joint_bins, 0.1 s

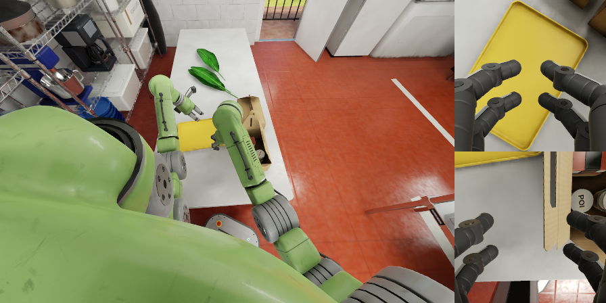R joints -51 0 66 53 44 -134 159, 419 186 243, 21 12 -97, 49 -87 0, 70, tips 18 -43 147, 18 43 146, -18 43 146, -18 -43 146. L joints 37 -11 76 46 64 -118 73, 533 412 221, 43 -20 -88, -42 -91 0, 18, tips 19 17 147, 18 -17 147, -18 -17 147, -18 17 147. Torso joints 773. Base. Camera 92 31 822, 44 21 -87, 43 -90 0

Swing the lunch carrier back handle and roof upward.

121 135 121 124 122 135 131 141 128 128 128 128 128 128 128 128 128 128 128 128 128 128 128 127 128 129 127 36 128 128 128 128 128 128 128 128 128 128 128 128 129 128 128 128
